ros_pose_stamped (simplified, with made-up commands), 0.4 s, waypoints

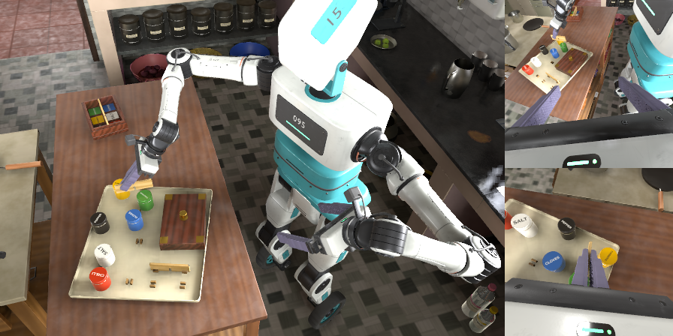R 577 -323 112, 56 -24 -79, -39 -92 0, 5. L 340 234 337, 2 -76 -65, -100 -3 0, 128. Base. Camera 819 601 1164, -44 -52 -74, -79 62 3
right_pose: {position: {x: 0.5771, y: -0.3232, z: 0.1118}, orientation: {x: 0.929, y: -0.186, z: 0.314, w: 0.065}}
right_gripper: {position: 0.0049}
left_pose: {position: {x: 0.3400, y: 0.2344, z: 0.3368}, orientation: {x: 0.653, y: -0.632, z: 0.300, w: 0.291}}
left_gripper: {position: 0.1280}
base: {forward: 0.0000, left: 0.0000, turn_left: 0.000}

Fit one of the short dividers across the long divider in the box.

right_pose: {position: {x: 0.5471, y: -0.4709, z: 0.1110}, orientation: {x: 0.934, y: -0.157, z: 0.316, w: 0.054}}
right_gripper: {position: 0.0000}
left_pose: {position: {x: 0.3399, y: 0.2344, z: 0.3368}, orientation: {x: 0.653, y: -0.632, z: 0.300, w: 0.290}}
